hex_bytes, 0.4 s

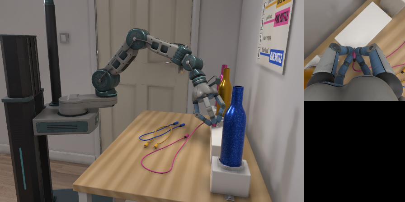R 256 314 939, 29 83 -48, -91 39 13, 16, tips 0 -17 155, 14 0 155, 0 18 156, -18 0 156. Base. Camera 409, 0 24 97, 100 -2 0

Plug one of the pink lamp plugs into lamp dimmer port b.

7F97FE80D800800800FD7800800800800800800800800800800800800800800800
